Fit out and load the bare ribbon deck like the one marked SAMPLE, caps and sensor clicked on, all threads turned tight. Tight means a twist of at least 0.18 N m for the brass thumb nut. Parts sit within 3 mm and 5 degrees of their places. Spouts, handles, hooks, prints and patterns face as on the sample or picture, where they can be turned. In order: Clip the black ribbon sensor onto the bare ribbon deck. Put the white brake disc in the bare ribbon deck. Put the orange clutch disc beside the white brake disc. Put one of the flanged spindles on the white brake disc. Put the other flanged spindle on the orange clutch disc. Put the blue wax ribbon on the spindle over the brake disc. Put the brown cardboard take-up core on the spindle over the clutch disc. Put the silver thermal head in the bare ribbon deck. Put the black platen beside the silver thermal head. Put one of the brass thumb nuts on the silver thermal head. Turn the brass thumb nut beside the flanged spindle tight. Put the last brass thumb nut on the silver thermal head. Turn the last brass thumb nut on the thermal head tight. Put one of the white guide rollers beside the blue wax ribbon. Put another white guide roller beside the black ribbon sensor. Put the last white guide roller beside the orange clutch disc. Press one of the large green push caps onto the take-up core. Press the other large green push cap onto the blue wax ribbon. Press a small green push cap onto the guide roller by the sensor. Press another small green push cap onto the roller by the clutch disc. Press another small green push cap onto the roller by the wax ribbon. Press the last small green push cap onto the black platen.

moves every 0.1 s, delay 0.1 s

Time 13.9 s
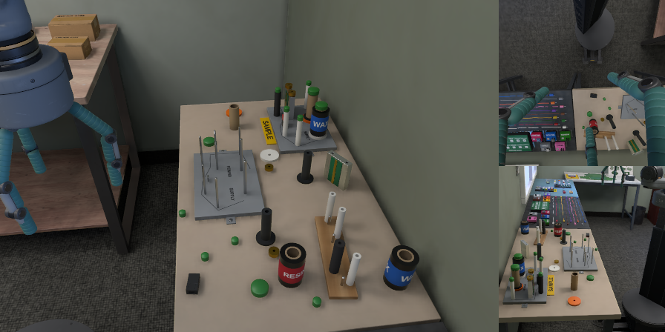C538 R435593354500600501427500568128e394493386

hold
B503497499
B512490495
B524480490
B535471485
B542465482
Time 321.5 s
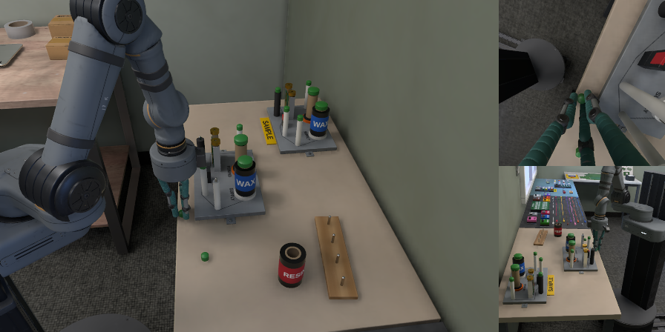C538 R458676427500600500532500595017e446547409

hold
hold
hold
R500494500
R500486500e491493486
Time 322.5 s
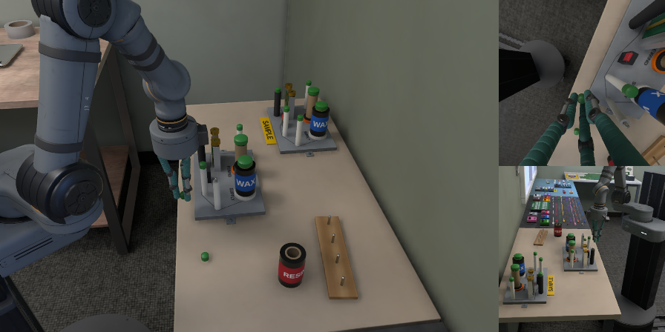C538 R462656427500600501531499595016e438540395

R531465505
R533469505
R532474505
R525486504
R517498503
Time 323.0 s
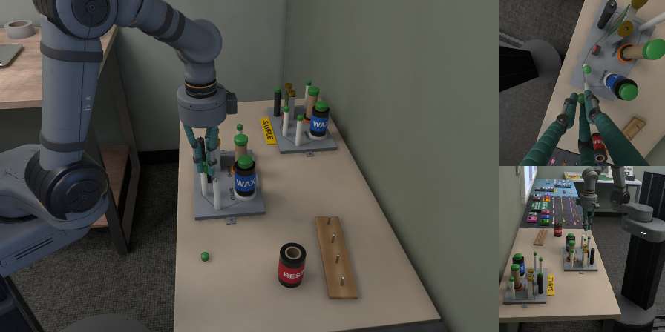C538 R478641430499600500531500595016e441539394

R509508502
R503512501
R501510500
R500506500
R500503500
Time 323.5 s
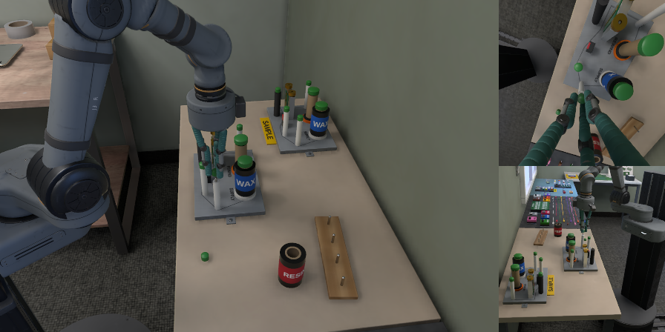C538 R480645430499600500531500595016e444541396

hold
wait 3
R500501500
R500503499
R500504499499500500500
R500505499
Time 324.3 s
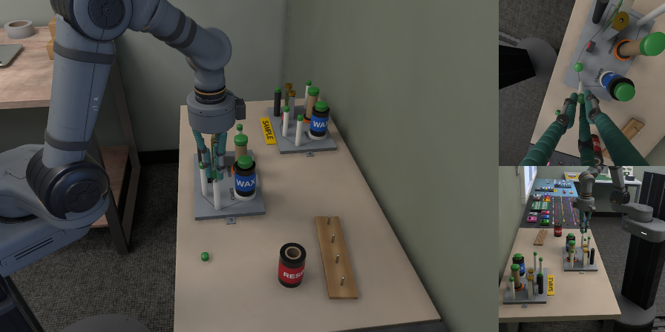C538 R480646430499600500531501595016e445541397

R500505500
R500505500
R500505500
R500505500
R500505500
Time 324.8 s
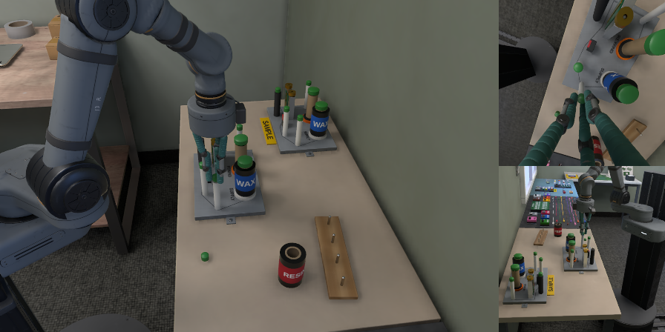C538 R480649430499600499531501595016e446542398

R500505500
R500507500
R500509500
R500511500
R500513500
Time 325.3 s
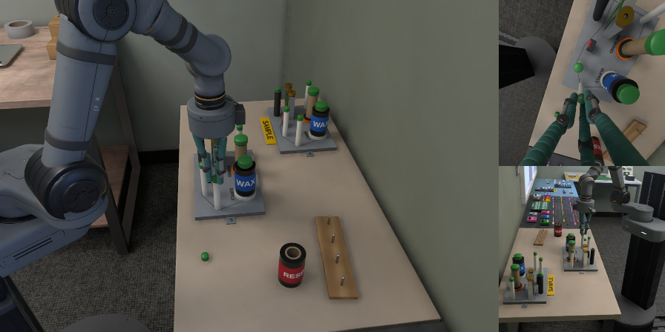C538 R480650430500600500531500595016e446542398

hold
R500511500
R500509500
R500507500
R500505500
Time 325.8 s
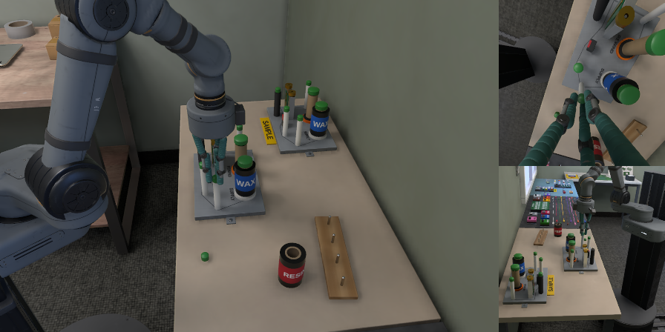C538 R480650430500600499531501595016e446542398

R500503500
R500501500
R500500500
R500499500
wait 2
R500499500500500500510
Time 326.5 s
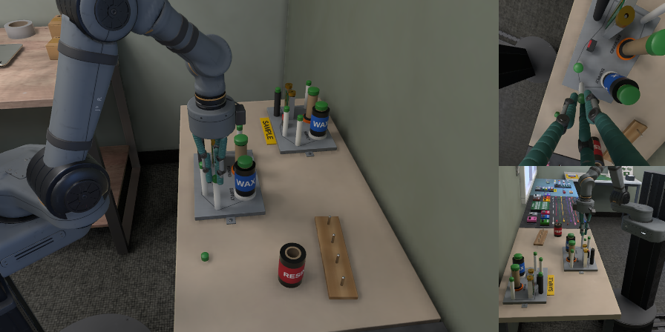C538 R480650430499600499531501595016e446542398

hold
hold
hold
hold
hold
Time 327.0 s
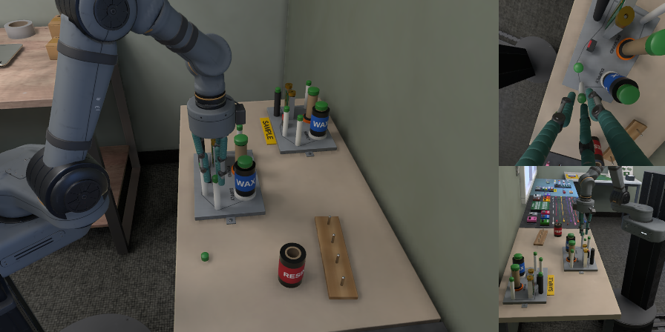C538 R480649430499600499531501595027e446541398

R500496500
R500490500
R500484496
R499480490
R497482480500500500504
R495491467
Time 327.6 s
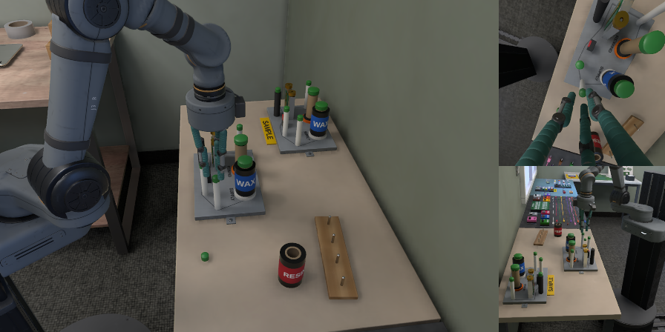C538 R480642427500600500531500595027e441539392

R494499456
R495504452
R494510454500500500500
R494519457
R495528463
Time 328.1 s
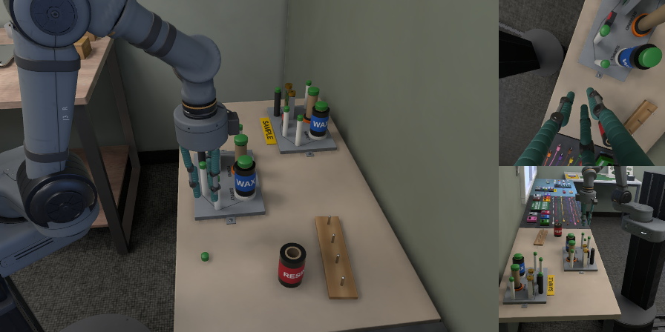C538 R477644405500600500531500595031e434537379

R497537471
R498542481e521512500
R499544489500500500500
R499537495
R500526499
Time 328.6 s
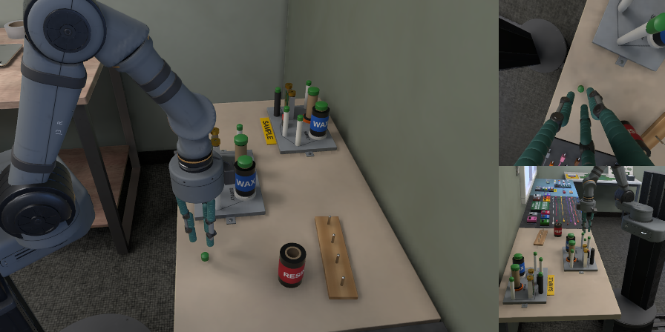C538 R475666392499600500531500595031e446543379

R500514501
R500506500
R500501500
hold
hold
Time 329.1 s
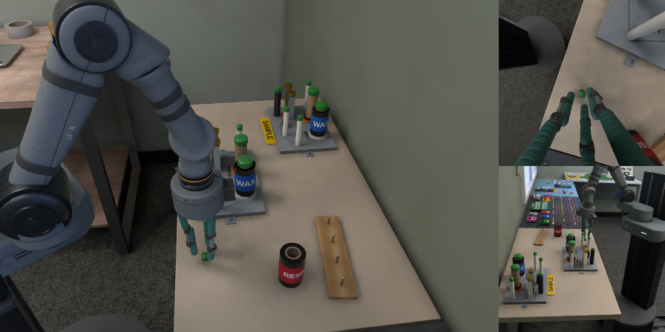C538 R475670393500600500531500595031e448545381

hold
R500506500
R499512500500500500492
R499514500
R500512500
R500507500
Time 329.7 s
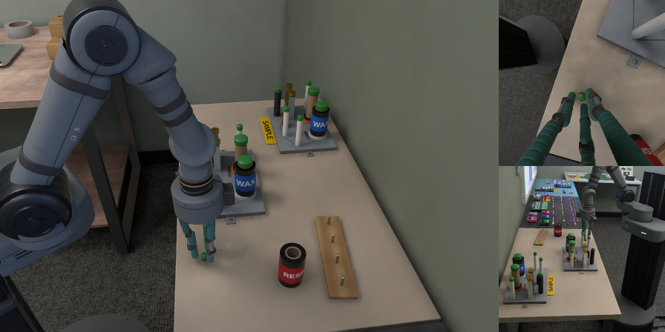C538 R475674393500600500531500595023e452548382

hold
hold
R500500500500500500485
hold
hold
hold
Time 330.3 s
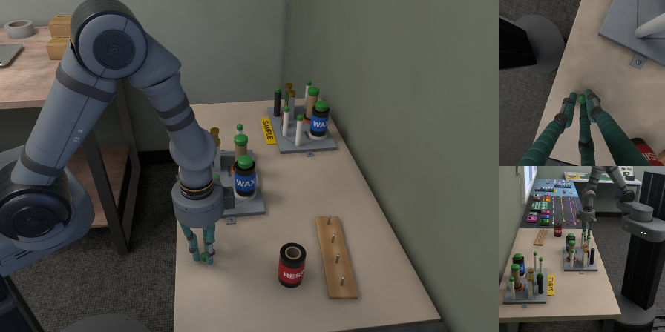C538 R475676393500600500531500595018e453548383

hold
hold
hold
hold
R500492500
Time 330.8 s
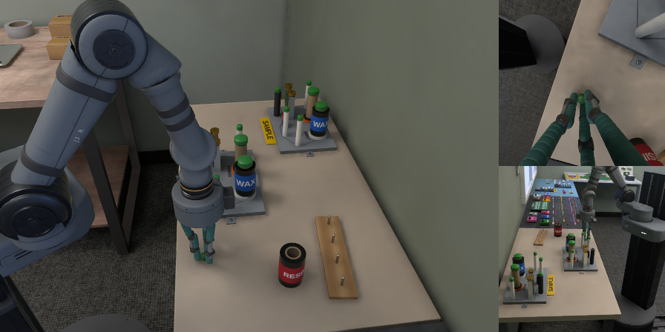C538 R475676393500600500531500595017e453548383

R500481500
R500466501
R499454504
R499449512
R498451521
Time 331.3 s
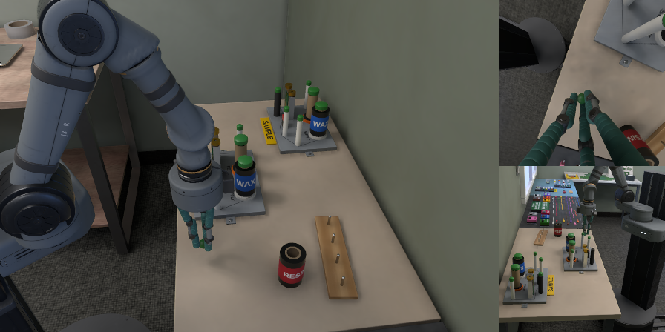C538 R475659394500600501531499595017e439539378

R497459532
R495469542
R494480550
R494488555
R494494556500500501500
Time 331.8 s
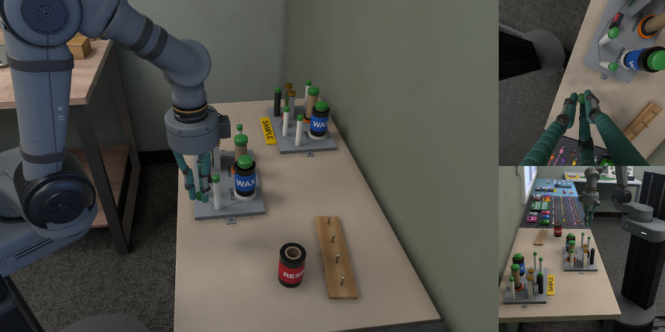C538 R473642414500600500531500595017e435537385

R493497556
R493498556
R493498555
R494497555
R494497555e508510536
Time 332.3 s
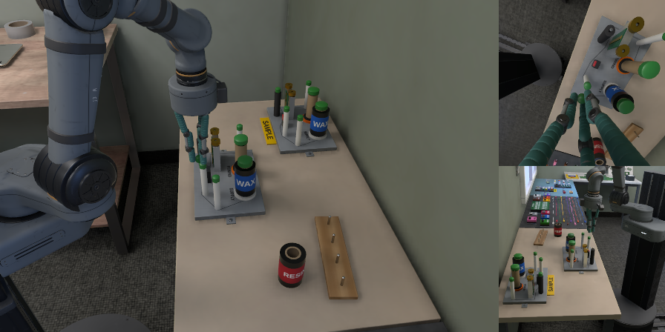C538 R469640444499600499531501595017e441539404

R494497555
R493498554
R495502547
R496507536
R498513520
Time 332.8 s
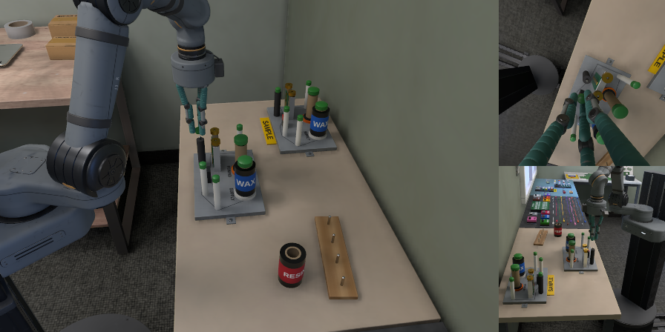C538 R467640471499600499531502595017e444545424

R500516507501501500500
R500513501
R500506499
R500502499
hold
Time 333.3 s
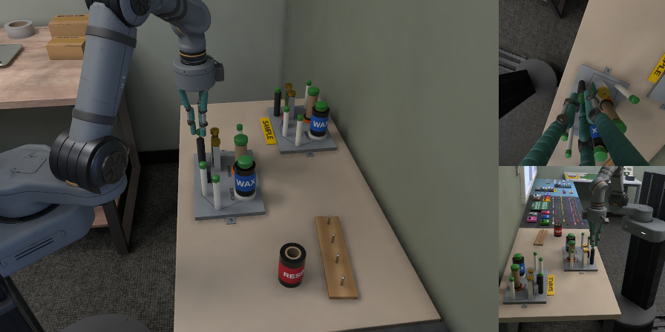C538 R466646475499600500532501595017e445547427

hold
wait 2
R500502500
R500504500
R500505499500500499500
R500505499
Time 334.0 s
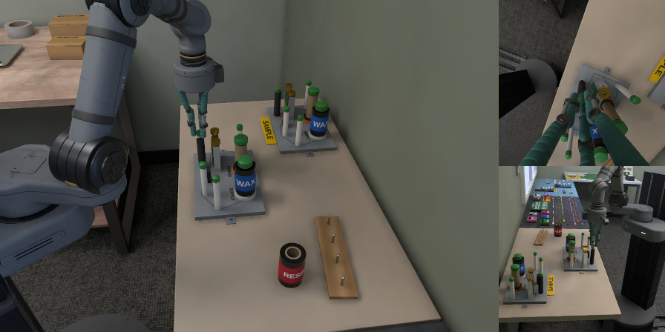C538 R466647474499600499532501595017e445547427

R500505499
R500506500
R500506500
R500506500
R500507500
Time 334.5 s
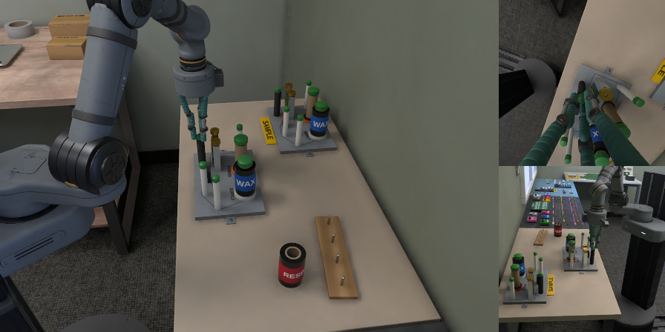C538 R466649474500600500532500595017e445547427

R500509500
R500511500
R500514500
hold
R500511500
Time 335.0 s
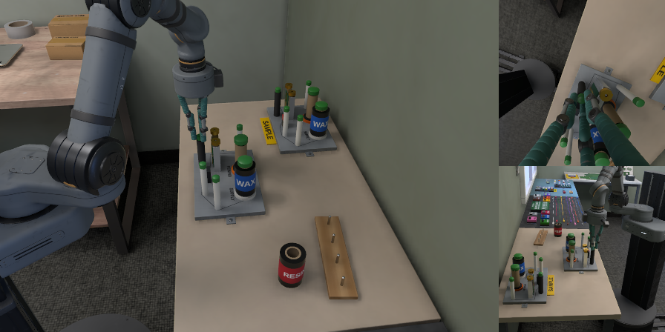C538 R466650474500600501532499595017e445548428

R500509500
R500507500
R500505500
R500503500
R500502500
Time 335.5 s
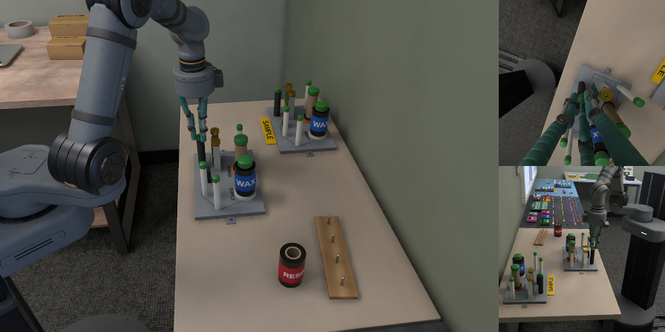C538 R466650474500600500532500595017e445548428

R500500500
R500499500
hold
hold
R500499500500499500510
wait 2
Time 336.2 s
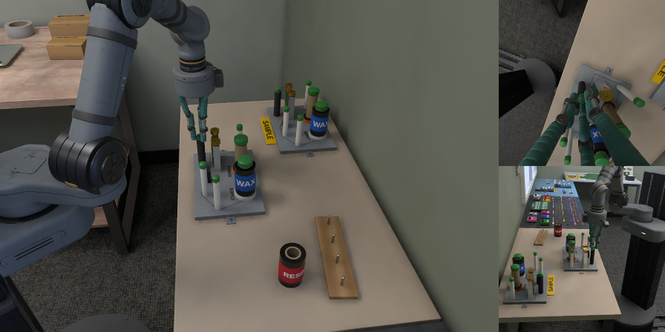C538 R466649474500600500531500595023e445547427

hold
R500497500
R500492500
R500481500
R500470500
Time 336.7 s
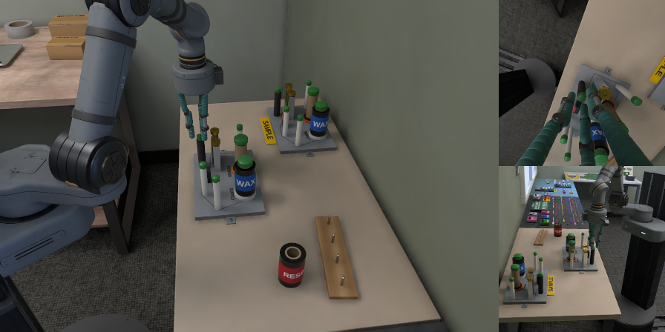C538 R466643474500600500531500595027e444546426

R500461500499501500540
R500457500499501500540
R500456501500500500540
R500458500500500500540
R499466500499500500533
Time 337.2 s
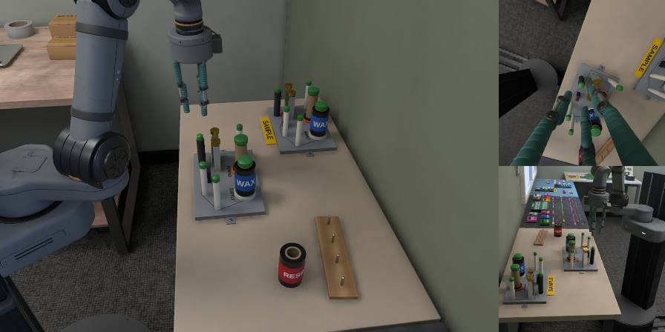C538 R466623474500600501532499595050e441541422

R499477500
R500487501
hold
hold
hold
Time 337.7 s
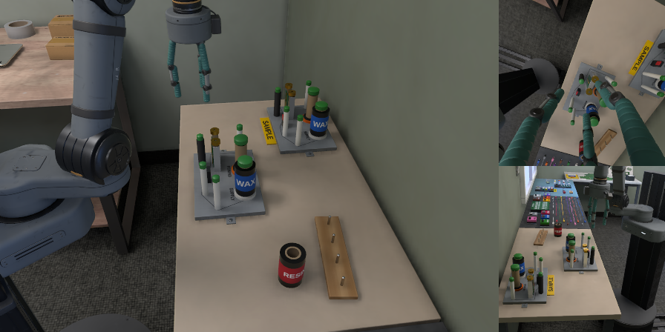C538 R466616475500600500532500595074e441540422

hold
hold
hold
hold
hold
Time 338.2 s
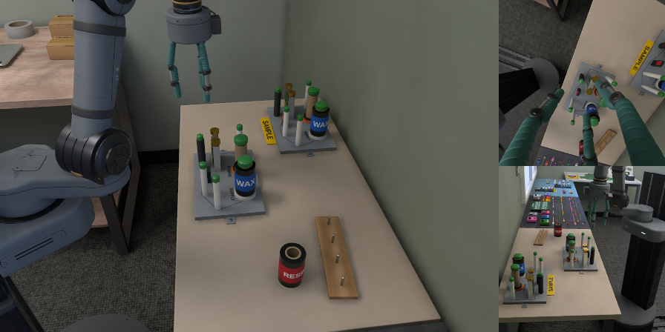C538 R466616475500600499532501595074e441540422

hold
hold
hold
hold
hold
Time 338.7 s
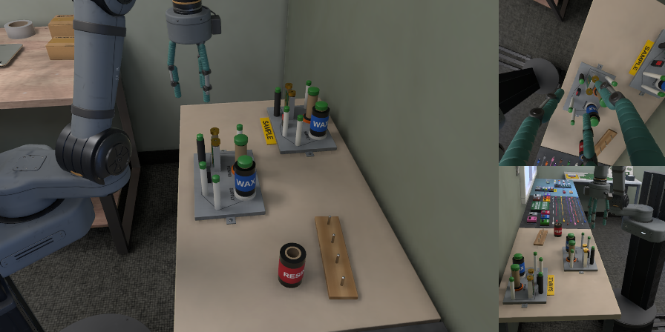C538 R466616475500600499532501595074e441540422

done
